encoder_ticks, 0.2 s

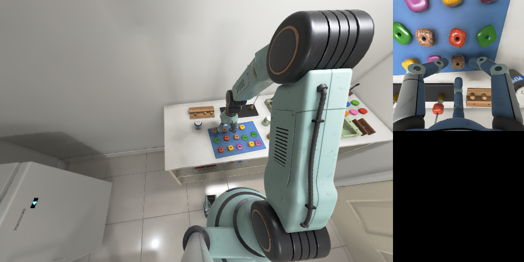R joints -5 36 115 -1 24 -61, 440 42 56, 0 0 -100, 38 92 0, 46, tips 0 -31 147, 27 16 147, -26 15 146. Torso joints 317. Base. Camera 35 211 731, 49 0 -87, 1 -100 0
1986,2456,3357,2033,2326,1354,46,0,-31,147,27,16,147,-26,15,146,317,0,0,2048

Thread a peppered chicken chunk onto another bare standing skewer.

1988,2475,3352,2033,2312,1347,46,0,-31,147,27,16,147,-26,15,146,317,0,0,2048
